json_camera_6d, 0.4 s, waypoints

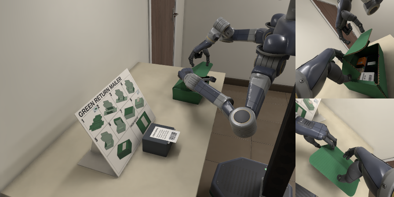R 300 -198 1381, 10 90 43, -96 -2 27, 64, tips 15 8 124, 24 87 125, 6 86 125, -10 41 66, -21 39 59. L 219 -97 1347, -1 39 92, 11 92 -39, 52, tips 15 -13 124, 24 -80 125, 6 -80 125, -10 -40 66, -21 -39 60. Base. Camera 742, -2 -86 -51
{"right": {"position": [0.300, -0.198, 1.381], "rotation": [-0.247, 0.443, -0.862, -0.963, -0.017, 0.268], "gripper": 0.064, "thumb": [0.015, 0.008, 0.124], "index": [0.024, 0.087, 0.125], "middle": [0.006, 0.086, 0.125], "ring": [-0.010, 0.041, 0.066], "little": [-0.021, 0.039, 0.059]}, "left": {"position": [0.219, -0.097, 1.347], "rotation": [0.994, -0.095, 0.048, 0.106, 0.917, -0.386], "gripper": 0.052, "thumb": [0.015, -0.013, 0.124], "index": [0.024, -0.080, 0.125], "middle": [0.006, -0.080, 0.125], "ring": [-0.010, -0.040, 0.066], "little": [-0.021, -0.039, 0.060]}, "base": [0.000, 0.000, 0.000]}

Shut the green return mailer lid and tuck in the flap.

{"right": {"position": [0.306, -0.182, 1.384], "rotation": [-0.240, 0.442, -0.864, -0.966, -0.017, 0.259], "gripper": 0.052, "thumb": [0.015, 0.013, 0.124], "index": [0.024, 0.081, 0.125], "middle": [0.006, 0.082, 0.125], "ring": [-0.010, 0.041, 0.065], "little": [-0.022, 0.040, 0.060]}, "left": {"position": [0.219, -0.097, 1.347], "rotation": [0.995, -0.093, 0.047, 0.104, 0.916, -0.388], "gripper": 0.049, "thumb": [0.015, -0.013, 0.124], "index": [0.024, -0.076, 0.125], "middle": [0.006, -0.079, 0.125], "ring": [-0.010, -0.041, 0.066], "little": [-0.021, -0.039, 0.059]}, "base": [0.000, 0.000, 0.000]}
